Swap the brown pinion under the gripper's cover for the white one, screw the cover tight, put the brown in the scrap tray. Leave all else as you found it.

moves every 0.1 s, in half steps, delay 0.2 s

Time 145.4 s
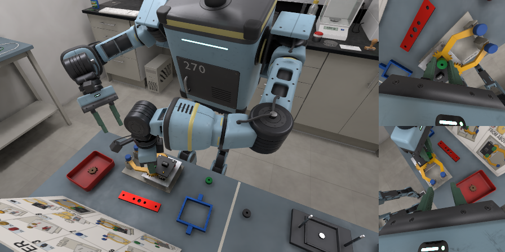C544 R438617367540579454425500434042e393599462 L471640345501600500464500593028e548584335

L500500500500390500500
L502500501500390500500
L500500500500390500500
L500500500500390500500
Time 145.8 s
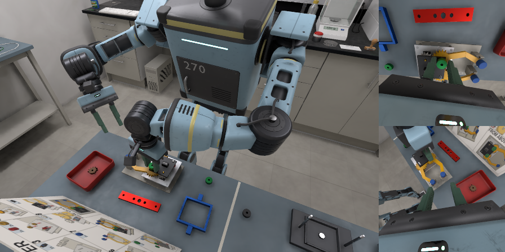C544 R438617367540579454425500434042e393599462 L471640345501600500407500536028e548587335

L500500500500390500500
L500500500500390500500
L500500500500388500500
L499500502500398500500
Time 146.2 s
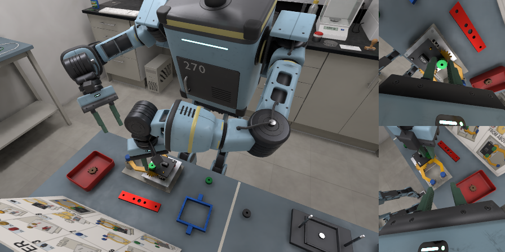C544 R438617367540579454425500434042e393599462 L471640345500600500411500455028e548590336

L499502502500436500500
L500500500500478500500
hold
L500500500500500500500
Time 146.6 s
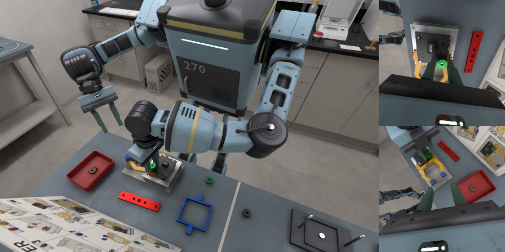C544 R438617367540579454425500434042e393599462 L471640345500600500451500413028e548592337

hold
L500500500500500500472
hold
hold
hold
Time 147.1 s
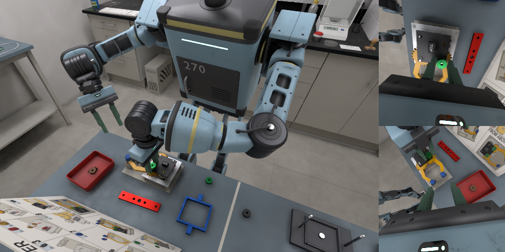C544 R438617367540579454425500434042e393599462 L471640346500600500452500412023e548592337

L500500500500508500500
L500500500500546500500
L500500500500588500500
L500500500500608500500
